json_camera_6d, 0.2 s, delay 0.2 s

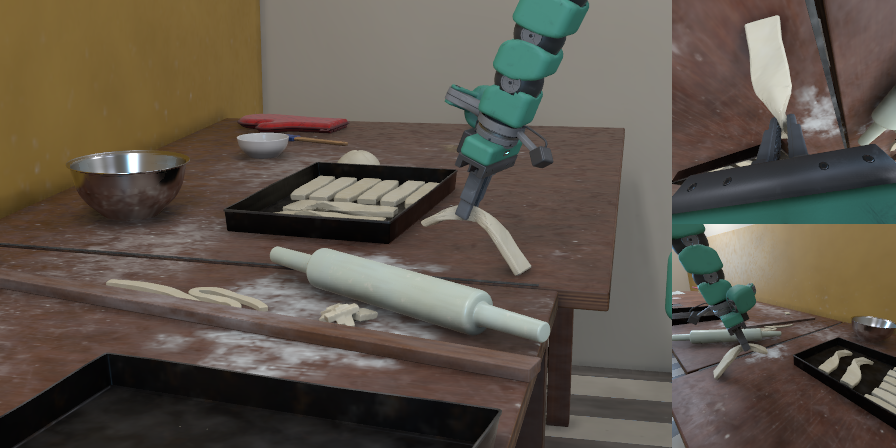R 197 -23 1680, -30 86 42, -55 21 -81, 10. Camera 474, -1 -97 -24
{"arm": {"position": [0.197, -0.023, 1.680], "rotation": [0.784, 0.471, -0.404, -0.545, 0.210, -0.812], "gripper": 0.010}}

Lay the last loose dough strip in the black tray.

{"arm": {"position": [0.197, -0.028, 1.678], "rotation": [0.785, 0.469, -0.404, -0.544, 0.211, -0.812], "gripper": 0.009}}
